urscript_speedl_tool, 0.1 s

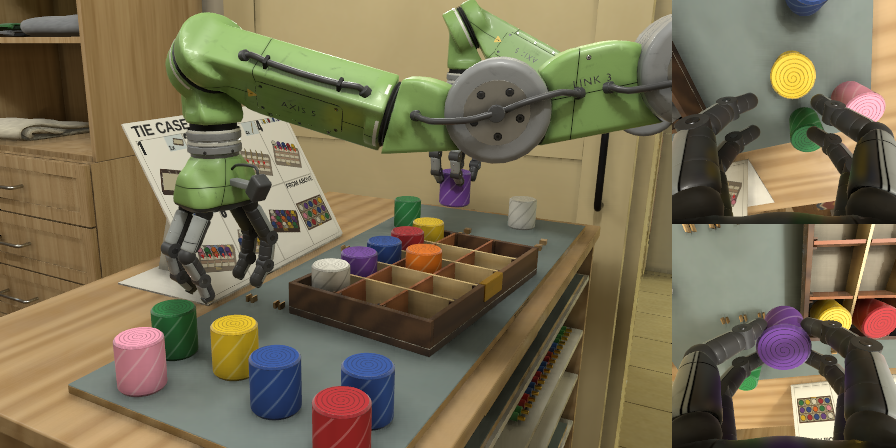R 215 232 1141, -2 100 2, -60 0 -80, 30, tips 19 -23 145, 18 24 146, -18 26 146, -18 -26 146. L -133 271 720, 1 100 0, -74 1 -67, 50, tips 19 33 147, 18 -33 146, -18 -33 146, -18 33 146. Base. Camera 386, 0 27 96, 100 0 0

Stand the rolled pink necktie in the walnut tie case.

speedl(in_tool([0.129, 0.175, 0.002, 0.00, 0.00, 0.00]), a=5) # right
rq_move(224) # right
set_thumb([0.000, 0.000, 0.000]) # right
set_index([0.000, 0.000, 0.000]) # right
set_middle([0.000, 0.000, 0.000]) # right
set_ring([0.000, 0.000, 0.000]) # right
speedl(in_tool([-0.010, 0.232, -0.003, 0.02, 0.01, 0.14]), a=5) # left
rq_move(153) # left
set_thumb([0.000, 0.000, 0.000]) # left
set_index([0.000, 0.000, 0.000]) # left
set_middle([0.000, 0.000, 0.000]) # left
set_ring([0.000, 0.000, 0.000]) # left
set_base([0.000, 0.000, 0.00])
